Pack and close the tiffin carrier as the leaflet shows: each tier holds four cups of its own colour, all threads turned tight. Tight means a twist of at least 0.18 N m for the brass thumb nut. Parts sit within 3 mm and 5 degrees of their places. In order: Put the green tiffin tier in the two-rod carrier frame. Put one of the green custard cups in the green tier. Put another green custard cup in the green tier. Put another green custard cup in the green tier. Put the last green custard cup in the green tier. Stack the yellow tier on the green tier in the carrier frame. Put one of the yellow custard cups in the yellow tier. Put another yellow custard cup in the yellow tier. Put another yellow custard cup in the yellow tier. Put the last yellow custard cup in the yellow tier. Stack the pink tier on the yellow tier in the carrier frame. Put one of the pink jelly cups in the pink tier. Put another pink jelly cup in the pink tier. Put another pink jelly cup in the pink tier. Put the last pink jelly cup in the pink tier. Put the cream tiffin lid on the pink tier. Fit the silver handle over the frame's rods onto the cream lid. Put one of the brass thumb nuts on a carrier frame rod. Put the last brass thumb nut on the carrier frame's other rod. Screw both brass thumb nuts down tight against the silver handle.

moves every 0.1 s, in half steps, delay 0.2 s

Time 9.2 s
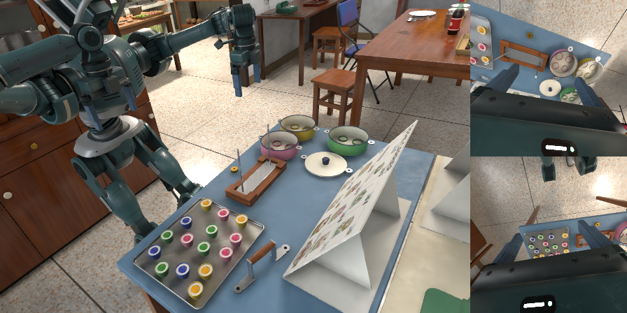C534 R409588437499600500554500584110e352544388 L502593481501600500554500584110e485554553

hold
B504502499
B515506496
B529511491
B541515487
B549518485
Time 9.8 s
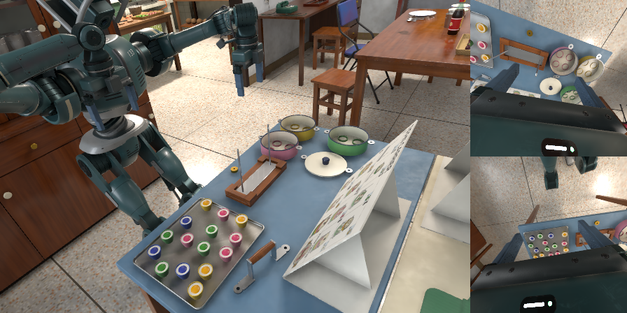C534 R412587436500600500554500584110e354544388 L505593479501600500555499584110e488554552

B553520484
B553520484
B548517485
B539514488
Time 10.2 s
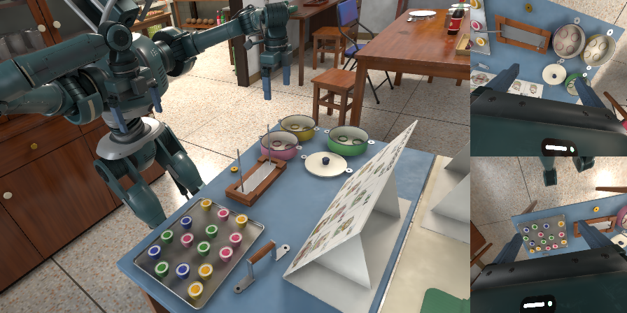C534 R432588428499600500558500581110e370544384 L527593467501600500559500581110e511554542

B527510492
B513505496
hold
hold
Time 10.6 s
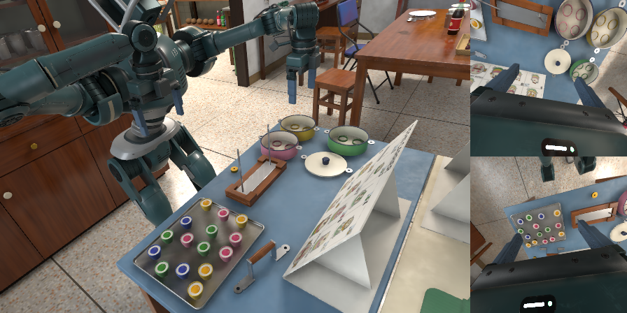C534 R445588422499600500561500579110e384544380 L542594458500600500561500579110e531554532

hold
hold
hold
hold
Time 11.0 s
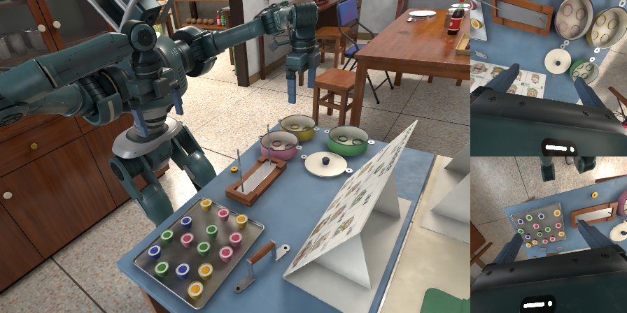C534 R445588423499600500561500579110e384544379 L541593458501600500561500579110e531554532

R498508496500502500500 L505500502
R498520492500504500500 L512502506499500498500
R494542483500510500500 L523508511498500496500
R492564473500516500460 L536518516496500495460
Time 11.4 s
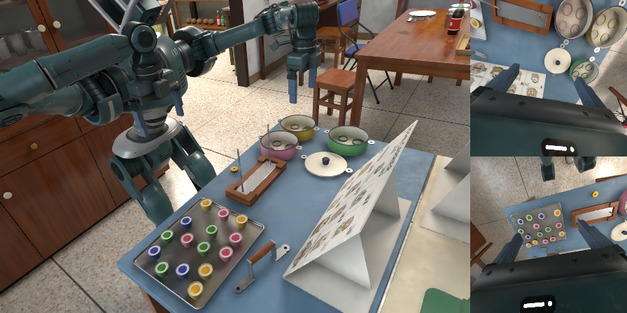C534 R445589422499600500562500579110e384544379 L542593458501600500561500579110e531554532

R488586461500522500460 L552542520495500494460
R487598449500528500460e457550489 L565566524495500494460
R483604442500532500460e450554493 L572586530494500492460
R481606438500536500460e452556496 L577598532491500491460
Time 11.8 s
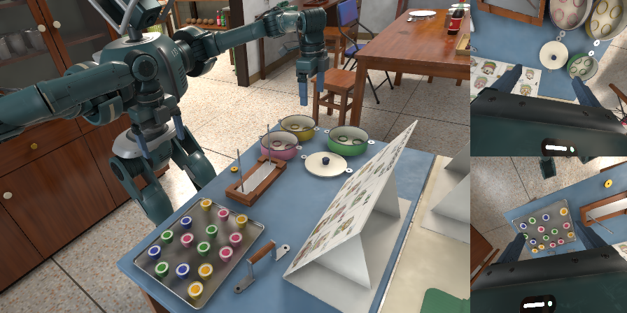C534 R443605415499600500572500570094e379552377 L551600462505600497561500579095e532557536

R481608436499536498466e454550502 L577606532491500491460
R481606438499534498500 L575606531493498490460
R483604446500530500500 L567604530493498490463
R487598453500526500500 L560598524494500492500
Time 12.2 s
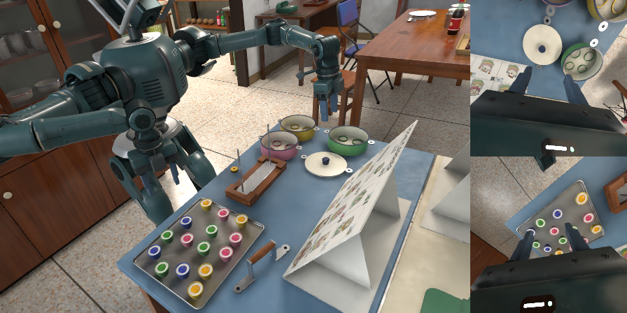C534 R439628401500600501588500548058e369564376 L568622469511599491561500579059e534567544

R491580467497518499500 L544580517496500495500
R494558478497512499500 L528560511498500496500
R496534487 L516534506498500496500
R497516495500502500500 L508516503
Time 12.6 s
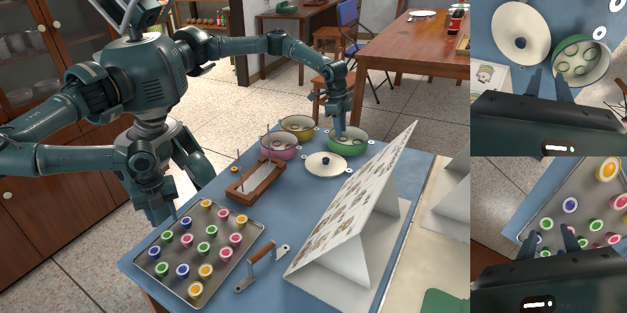C534 R436648393500600501595500533047e365571376 L579642474515598488561501579026e534577547

R499506498500502500500
L500502500
L500500500
L500500500
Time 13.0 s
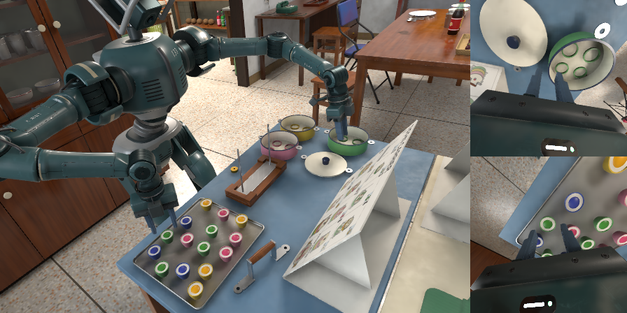C534 R436652391500600501595500530047e366573376 L581645475516598487561500579026e534579546

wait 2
L500502500
L499508498
L499518498499500498500
L500528500
L499536503
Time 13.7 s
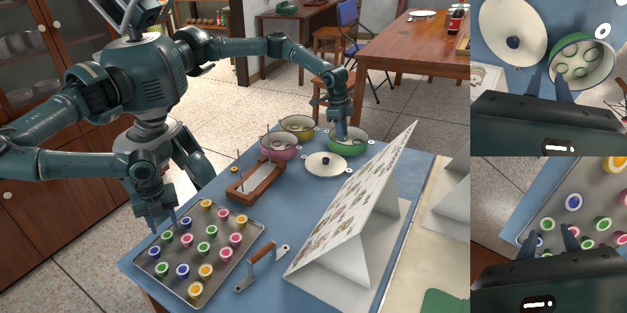C534 R436652391500600500595500530047e366573376 L581646474516598487561500579026e534580546

L500538500
L500536500
L500530500
L500520500
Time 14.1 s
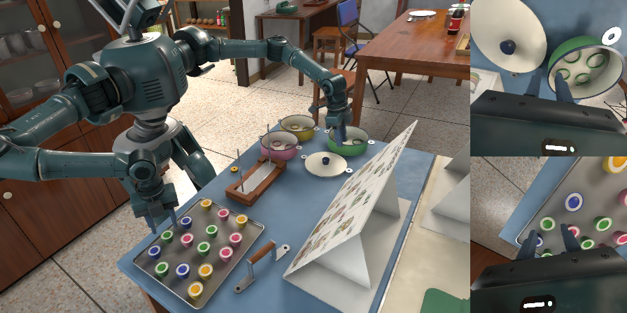C534 R436652391500600500595500530047e366573376 L581653474517598487561500579026e534583546

L500510500500500500473
L500504500
hold
hold
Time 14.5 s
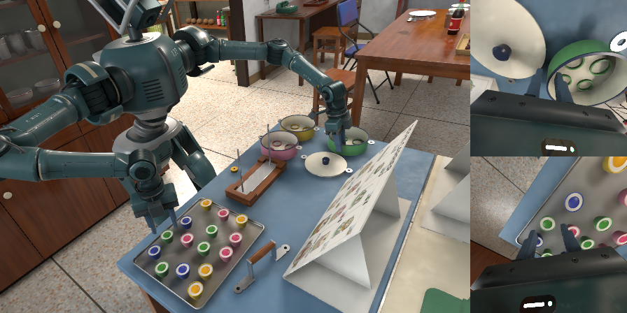C534 R436652391500600500595500530047e366573376 L581658475517598487561500579020e534585545

hold
hold
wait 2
L500492500
L499482498
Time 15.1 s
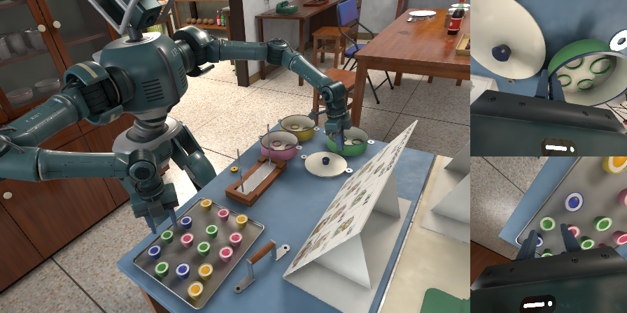C534 R436652391500600500595500530047e366573376 L581658474517598487561500579005e534585545

L499464498
L494446496502496499500
L484426490502488499500
L469414482500478500500e504454503
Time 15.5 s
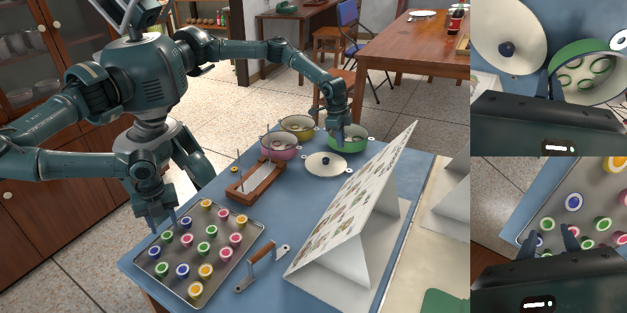C534 R436652391500600500595500530047e366573376 L581653474517598487561500580005e534583545

Re500494500 L450408470500466500500
L435406462500454500500
L422404453500446500500
L414408450503442501500
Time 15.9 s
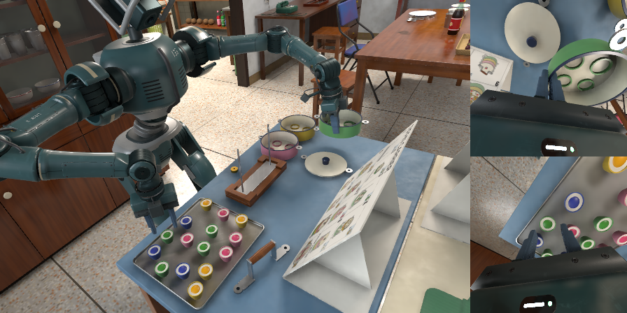C534 R436651391500600500595500530047e366573376 L572634469520598490543500590005e534574546

L411416447502440499500
L411430447502438499500
L409448448500438500500
L409466448500438500500
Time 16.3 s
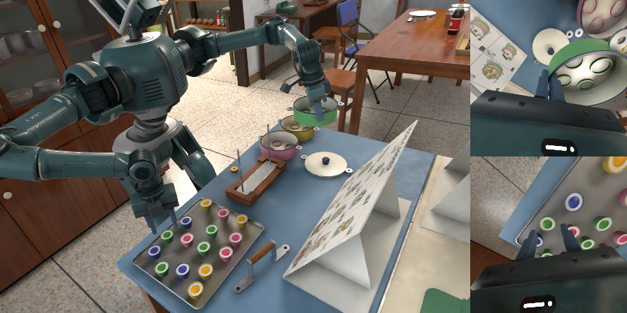C534 R436652391500600500595500530047e366572376 L554615459522598500499500600005e534564536

L409482448502438499500
L411492447502440499500
L416496449500444500500
L424498457500448500500
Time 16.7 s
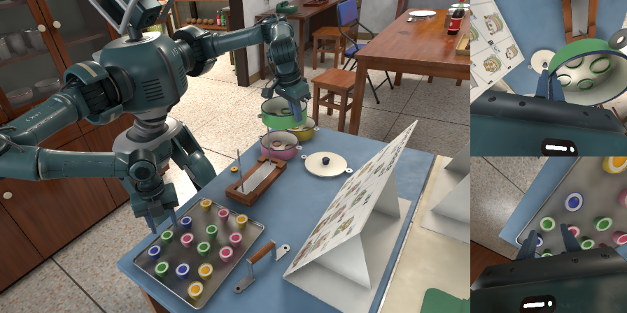C534 R436652391500600500595500530047e366572376 L534608447520597510453500588005e530559519

L441500469500460500500e472488451
L458500478500472500500e476478469
L476498487501484502500
L490498494501492502500
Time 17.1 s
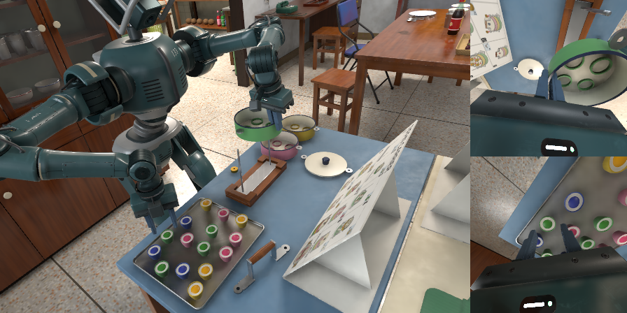C534 R436652391500600500595500530047e366572376 L519608438516597516426501567005e523557505

L496500497
hold
hold
hold
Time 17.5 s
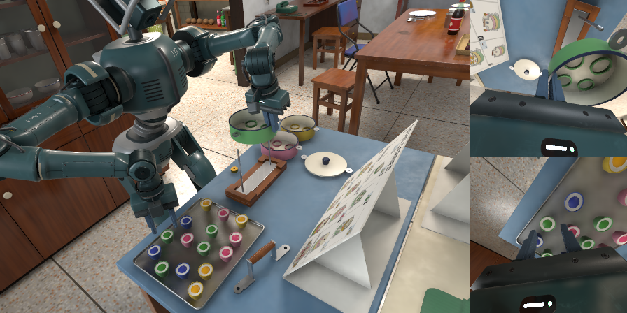C534 R436652391500600500595500530047e366572376 L516608437514597517422501562005e521556503

hold
L498504501
L498510501501502502500
L499522503
L499534503
L498542501
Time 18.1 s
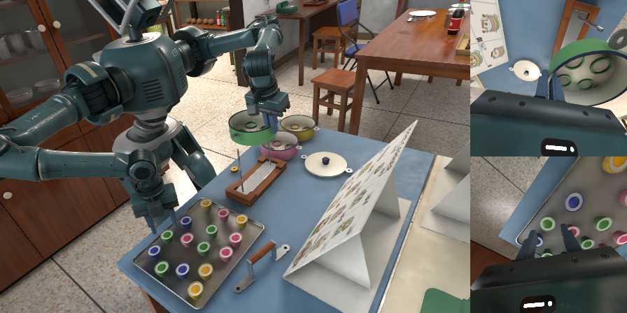C534 R436652391500600500595500530047e366572376 L516610437514598517422500563005e522556503

L500540500
L500528500
L500514500
L500504500
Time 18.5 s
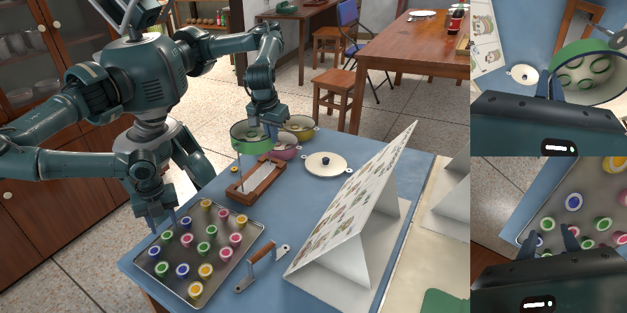C534 R436652391500600500595500530047e366572376 L516619437514598517422500563005e523561503

hold
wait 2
L498502501
L498508501
L500510500
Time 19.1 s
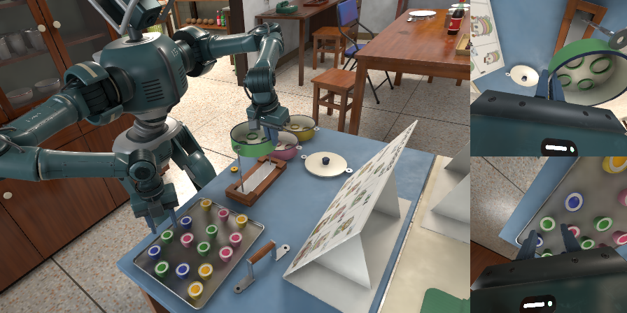C534 R436652391500600500595500530047e366572376 L516620437514598517422500563005e523562502

L500510500
L500508500
L500508500
L500510500
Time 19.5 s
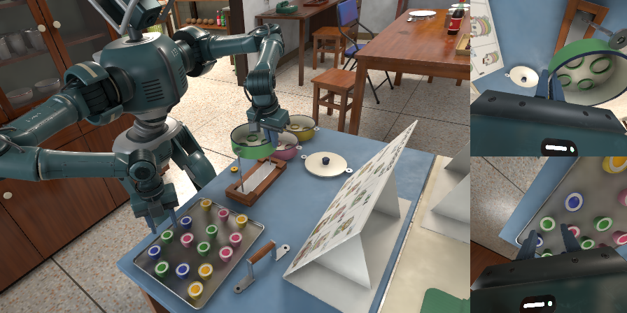C534 R436652391500600500595500530047e366572376 L516622437514598517422500563005e523563502

L498510501
L498508501
L500508500
L500508500
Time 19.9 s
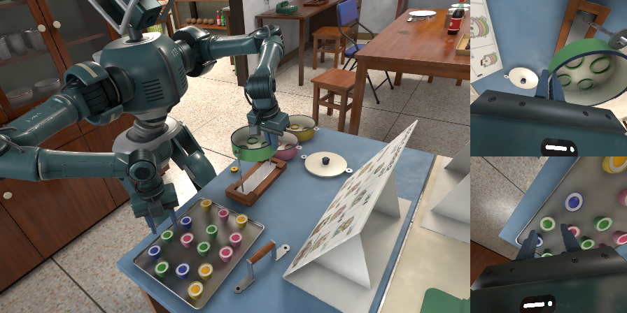C534 R436652391500600500595500530047e366572376 L516625437514598517422500563005e523564502

L500508500
hold
hold
hold
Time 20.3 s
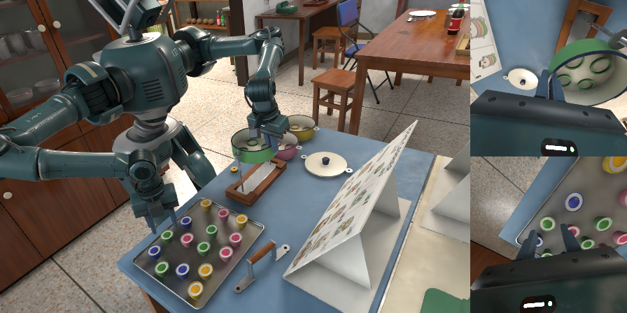C534 R436652391500600500595500530047e366572376 L516627437514598517422500563005e523565502

hold
hold
hold
L498498501
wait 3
R498504501 L500504500
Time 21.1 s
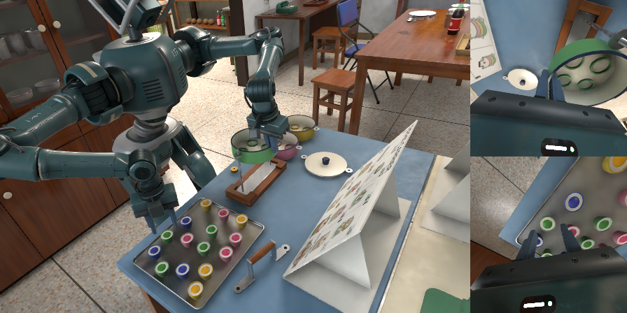C534 R436652391500600500595500530047e366572376 L516627437514598517422500563005e523565502

R496508502 L500510500
R496518502 L499524498
R496528502 L499536498
R498534501 L500552500
R500530500 L499564503
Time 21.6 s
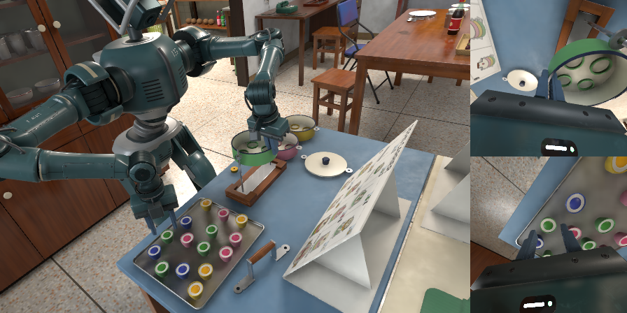C534 R435654392500600501595500530047e366573376 L516629437514598517422500563005e523566502

R501522502 L499568503
R501512502 L500566500
L500554500
L500542500
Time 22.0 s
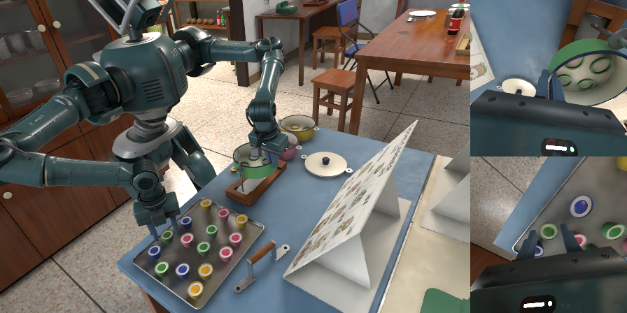C534 R435660392500600501595500530047e368575376 L516643437514598517422500563005e523573501

R500500500 L498526501
L498512501
L500502500
R500500500502500499484 L500502500498500501517
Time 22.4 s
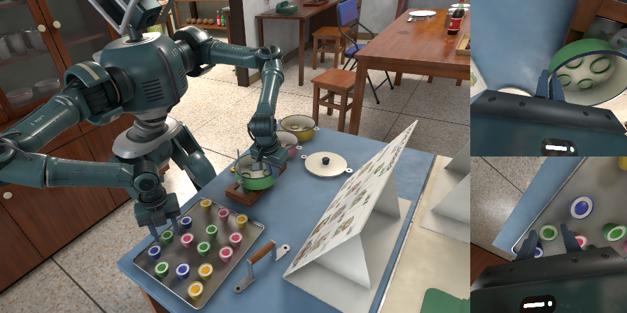C534 R435661392500600501595500530047e368575376 L516653437514598517422500563005e522579500

hold
R499500498500500500500 L500500500
hold
R500500500
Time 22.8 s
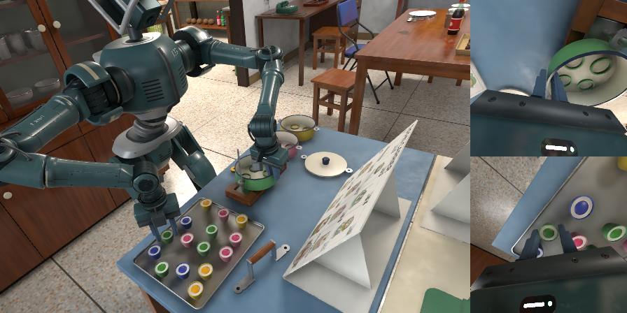C534 R435661392500600501595499530036e368575376 L516653437514598516422501563016e522579500

R500500500500500500495
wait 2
R500486500 L500492500
R500470500 L500482500
R501442502 L500462500
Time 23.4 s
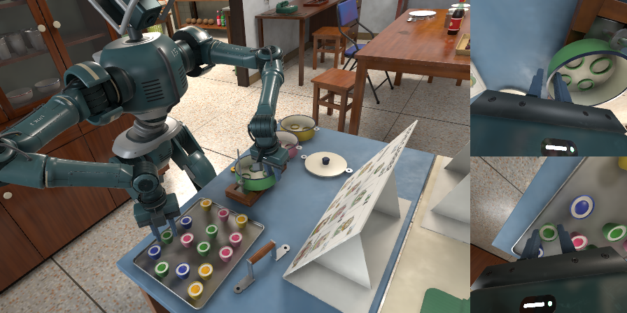C534 R435660392500600501595500530035e368575376 L516653437513598516422500563022e522579500

R502418504 L501448502
R509398505500502500500e494468505 L505440511501496502500
R522390509501504502500 L510442522501490502500
R548386517501508502500 L519456544498480501500
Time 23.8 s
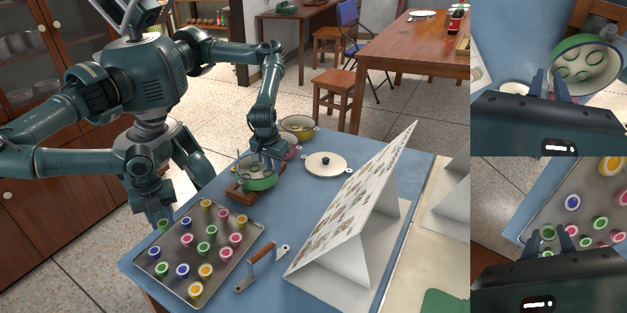C534 R435646392500600501595499530035e364572377 L516644438513598516422500563022e523575501

R573388527501512502500 L528474568496468502505
R591402538500516500500 L539488586495460504500
R602424547500518500500e613440499 L542496597495454504500e531492603
R606454554500520500500 L546500605495452503500e527490616
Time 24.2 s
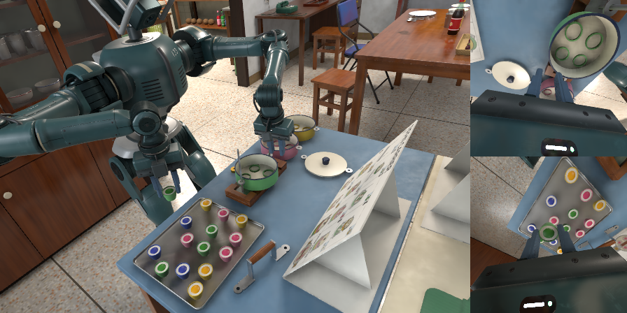C534 R448621397500600501597500523035e373563375 L521636449509598516412500547027e528570512

R605476558500520500500 L546500606494450501500e518496620
R602490564499520498500 L546502606495450503500
R599498568501520497500 L548500606495450503500
R594500572501520497500 L548500606496450500500
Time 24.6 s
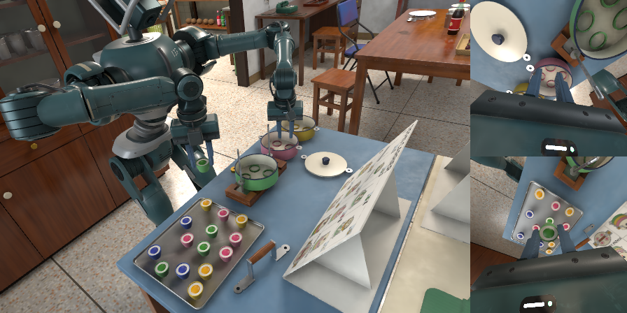C534 R470612409499600501600501508035e399552377 L531636472502599513401500512027e534568537

R592502576500520500500 L548502606495450498500
R586508578500518500500e597496555 L548504606495450498500
R576518576501518497500e585500557 L551508606495450498500
R558540561501514497500 L550516605495450498500
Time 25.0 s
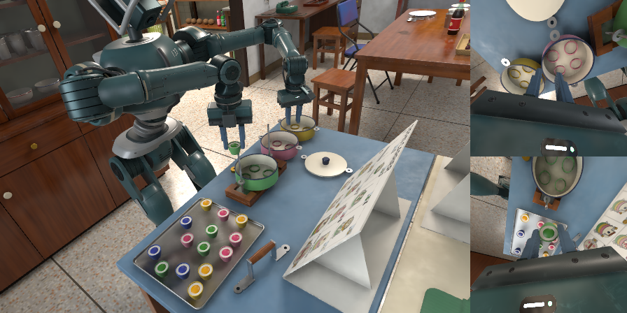C534 R491612426499600501600501493035e423550387 L542636496498600507404500473027e531570563

R541564545499510498500 L550526605495450498500
R525584524499506498500 L548532601496452495500
R511590510 L545532594497456495500
R504578503 L535526572498466496500
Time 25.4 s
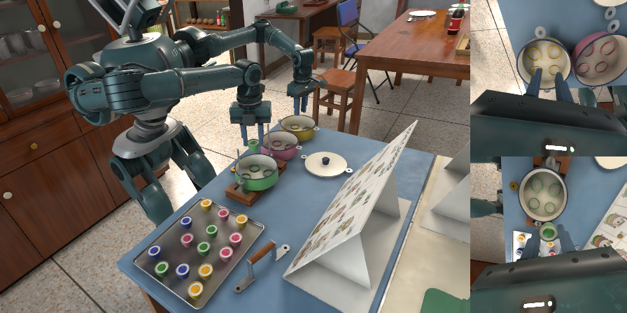C534 R502622439499600500599501483035e439553398 L553640519497600502421499439027e522573584

R502558499 L525520552499476498500
R499536498 L515510531499486498500
R500518500 L507504514499492498500
R500506500 L503502505
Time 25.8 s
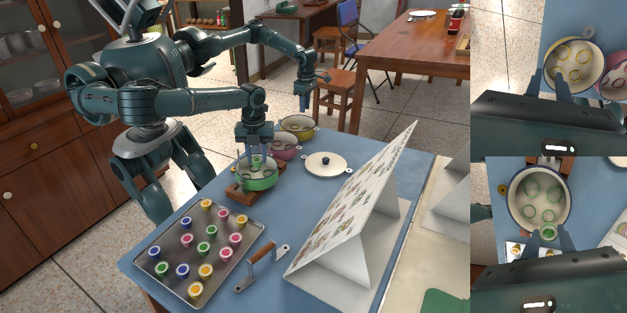C534 R503638439500600501598500482035e443562398 L560645534499600499438499422027e515575593

hold
hold
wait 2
R500504500
R500508500501502502500
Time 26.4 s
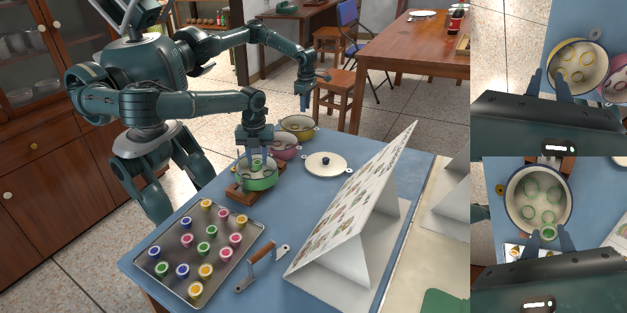C534 R503639439500600501598500483035e443563399 L560646535500600499439499421027e514575594

R500520500
R501534502
R501544502
R500550500
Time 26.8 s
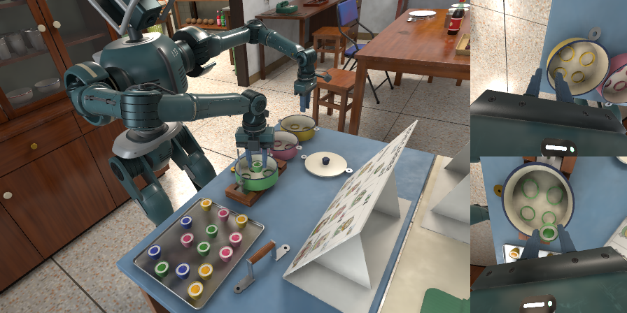C534 R503643439499600501598501482035e443565399 L560646535500600499439499421027e514575594

R499546498
R502538499e508512507
R502524499e504506505
R500514500
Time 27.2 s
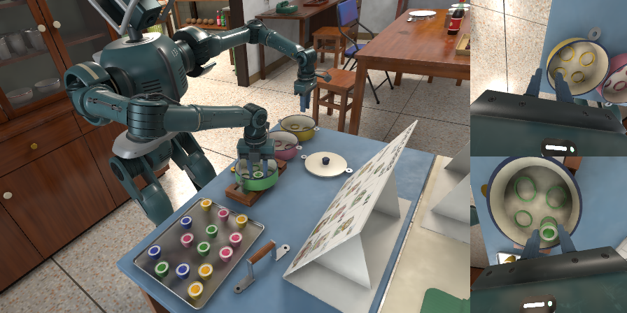C534 R503653439499600501598501482035e445570399 L560646535500600499439499421027e514575594

hold
R500500500500500500510
R500500500500500500507
hold
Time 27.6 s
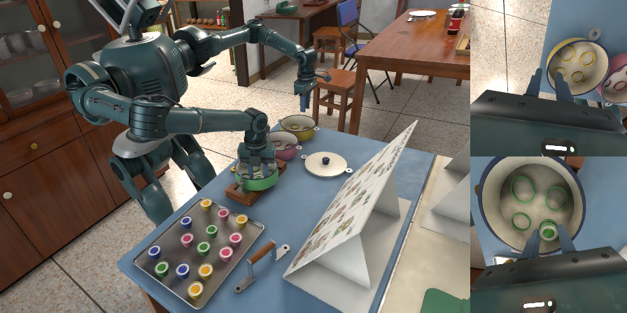C534 R503655440499600501598501482035e445572400 L560646535500600499439499421027e514575594

hold
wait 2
R500486500
R500470500
R500442500
